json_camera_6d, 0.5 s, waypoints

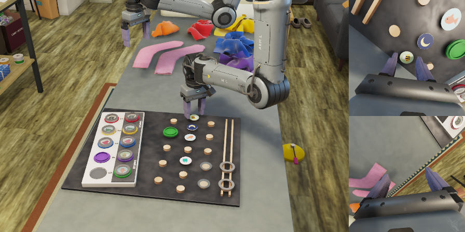R -151 -308 1580, 1 83 56, -69 41 -60, 94. L 75 -13 1487, 1 83 56, -89 26 -37, 49. Base. Camera 859, -1 -83 -56
{"right": {"position": [-0.151, -0.308, 1.580], "rotation": [0.727, 0.377, -0.574, -0.687, 0.410, -0.600], "gripper": 0.094}, "left": {"position": [0.075, -0.013, 1.487], "rotation": [0.452, 0.493, -0.743, -0.892, 0.256, -0.373], "gripper": 0.049}, "base": [0.000, 0.000, 0.000]}

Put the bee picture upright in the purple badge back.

{"right": {"position": [-0.151, -0.308, 1.580], "rotation": [0.727, 0.377, -0.574, -0.687, 0.410, -0.600], "gripper": 0.094}, "left": {"position": [0.075, -0.003, 1.493], "rotation": [0.440, 0.496, -0.749, -0.898, 0.249, -0.363], "gripper": 0.049}, "base": [0.000, 0.000, 0.000]}
